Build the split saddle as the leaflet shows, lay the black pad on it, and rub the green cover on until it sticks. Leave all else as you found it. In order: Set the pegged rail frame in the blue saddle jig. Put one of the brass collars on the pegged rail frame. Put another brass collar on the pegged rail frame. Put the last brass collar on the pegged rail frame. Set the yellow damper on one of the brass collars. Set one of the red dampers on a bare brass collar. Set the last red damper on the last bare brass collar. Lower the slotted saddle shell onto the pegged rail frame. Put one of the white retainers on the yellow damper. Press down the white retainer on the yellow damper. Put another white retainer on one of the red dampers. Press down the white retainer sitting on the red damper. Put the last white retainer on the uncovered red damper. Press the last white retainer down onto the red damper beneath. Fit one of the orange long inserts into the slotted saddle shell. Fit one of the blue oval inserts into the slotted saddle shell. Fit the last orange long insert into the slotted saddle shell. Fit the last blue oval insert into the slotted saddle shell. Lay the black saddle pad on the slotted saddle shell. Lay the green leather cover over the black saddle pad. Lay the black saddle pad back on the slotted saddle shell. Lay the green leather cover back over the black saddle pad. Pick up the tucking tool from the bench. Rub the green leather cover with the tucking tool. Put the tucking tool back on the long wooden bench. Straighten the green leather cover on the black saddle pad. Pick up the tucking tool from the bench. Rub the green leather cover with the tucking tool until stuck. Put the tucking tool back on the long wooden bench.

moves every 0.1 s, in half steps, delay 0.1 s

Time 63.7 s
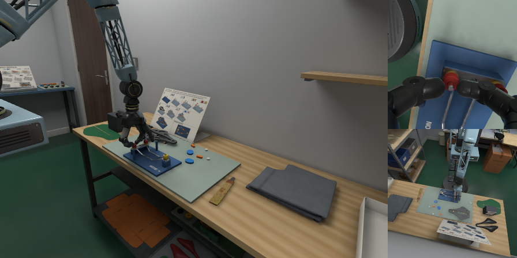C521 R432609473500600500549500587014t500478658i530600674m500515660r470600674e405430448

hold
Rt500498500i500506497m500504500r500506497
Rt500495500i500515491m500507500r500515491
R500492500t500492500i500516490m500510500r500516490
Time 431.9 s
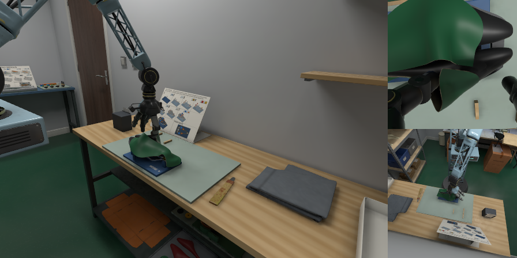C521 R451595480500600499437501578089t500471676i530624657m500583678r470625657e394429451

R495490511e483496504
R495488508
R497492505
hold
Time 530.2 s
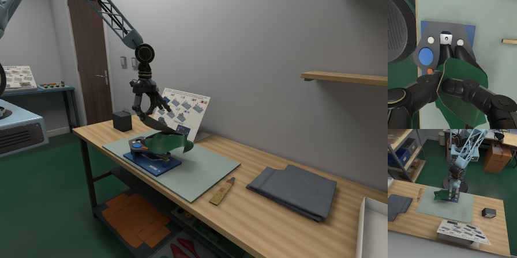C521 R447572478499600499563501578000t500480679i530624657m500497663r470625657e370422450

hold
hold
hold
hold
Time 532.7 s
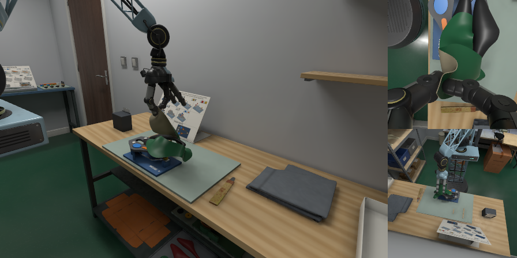C521 R469557451499600499563501578000t500480679i530624657m500497663r470625657e382414437

R524502484
R519502486
R510502492
hold
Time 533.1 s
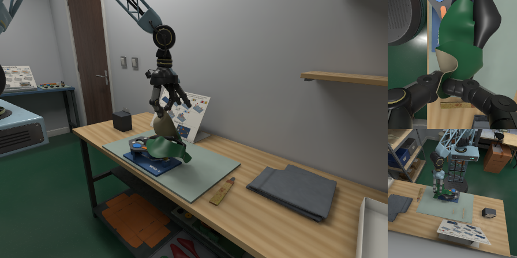C521 R474558448499600499563501578000t500480679i530624657m500497663r470625657e385415437

R500500500
hold
hold
hold
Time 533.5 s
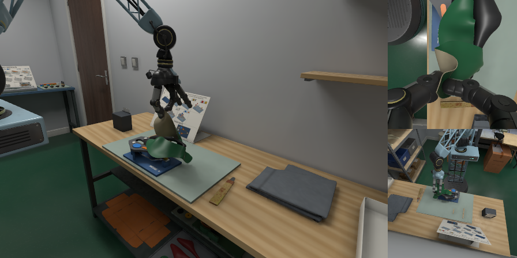C521 R474558448499600499563501578000t500480679i530624657m500497663r470625657e385415437

hold
hold
hold
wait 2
R497502493
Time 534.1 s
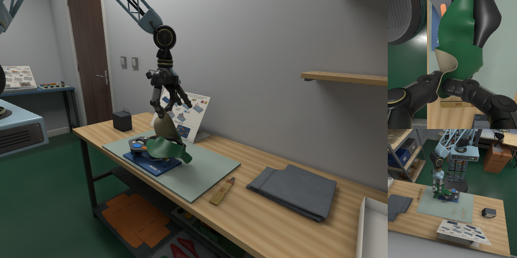C521 R474558448499600499563501578000t500480679i530624657m500497663r470625657e385415437

R493504489
R487506483
R482508479
R480510475
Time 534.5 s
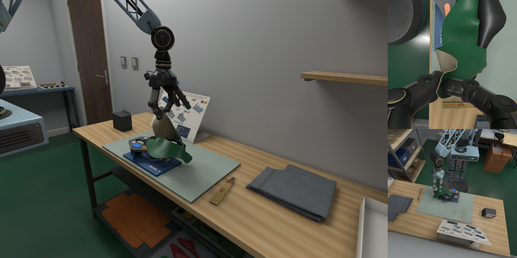C521 R471559444499600499563501578000t500480679i530624657m500497663r470625657e385414435

R478512472e494494491
R477512469
R476512471
R479510473
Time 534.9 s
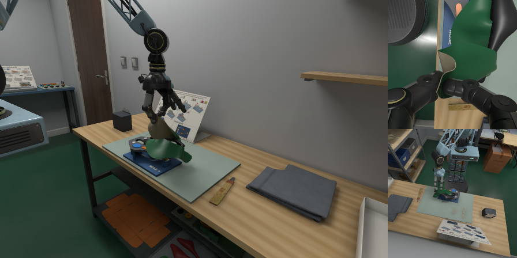C521 R466562438499600499563501578000t500480679i530624657m500497663r470625657e384412432

R483510478
R486508481
R490506486
R494502491
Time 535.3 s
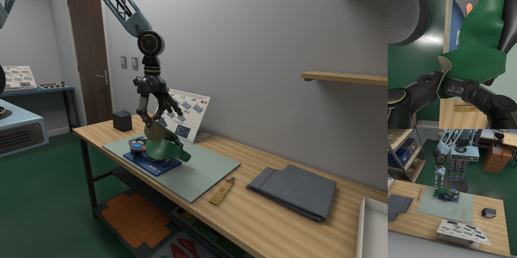C521 R463564434499600499563501578000t500480679i530624657m500497663r470625657e384411430

hold
hold
hold
hold
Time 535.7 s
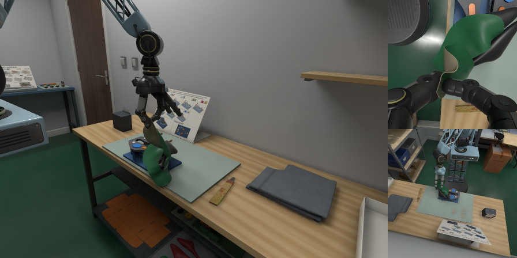C521 R463564434499600499563501578000t500480679i530624657m500497663r470625657e383411430

hold
hold
hold
hold
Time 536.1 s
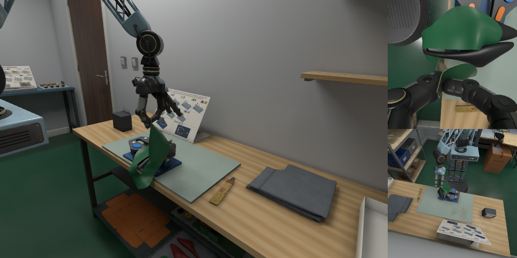C521 R463564434499600499563501578000t500480679i530624657m500497663r470625657e383411430

hold
hold
hold
hold
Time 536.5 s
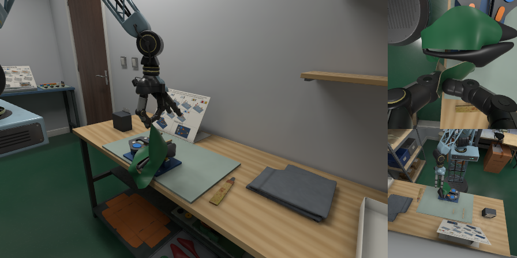C521 R463564434499600499563501578000t500480679i530624657m500497663r470625657e383411430

hold
hold
hold
hold
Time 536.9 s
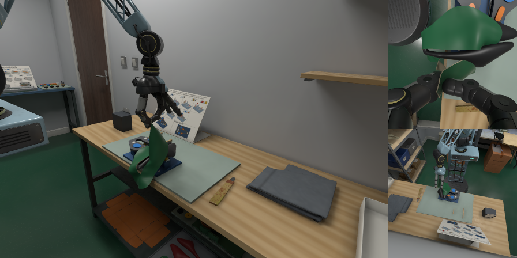C521 R463564434499600499563501578000t500480679i530624657m500497663r470625657e383411430

hold
hold
hold
hold
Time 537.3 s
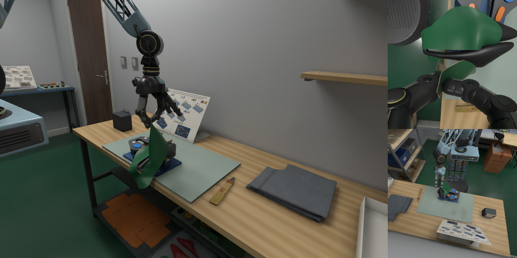C521 R463564434499600499563501578000t500480679i530624657m500497663r470625657e383411430

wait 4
R501500498
R507498497
R512494496
R518492495
